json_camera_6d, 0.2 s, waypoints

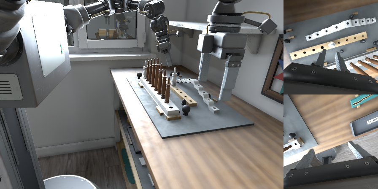R 168 -23 439, -3 91 41, 8 41 -91, 110. L 155 -172 1016, 30 90 31, -23 39 -89, 31. Base. Camera 1187, 3 -91 -41
{"right": {"position": [0.168, -0.023, 0.439], "rotation": [0.996, -0.007, 0.086, 0.082, 0.406, -0.910], "gripper": 0.110}, "left": {"position": [0.155, -0.172, 1.016], "rotation": [0.925, -0.201, -0.322, -0.227, 0.386, -0.894], "gripper": 0.031}, "base": [0.000, 0.000, 0.000]}

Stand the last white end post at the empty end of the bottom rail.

{"right": {"position": [0.168, -0.023, 0.439], "rotation": [0.996, -0.007, 0.086, 0.081, 0.407, -0.910], "gripper": 0.110}, "left": {"position": [0.176, -0.150, 1.016], "rotation": [0.917, -0.196, -0.347, -0.253, 0.385, -0.887], "gripper": 0.031}, "base": [0.000, 0.000, 0.000]}
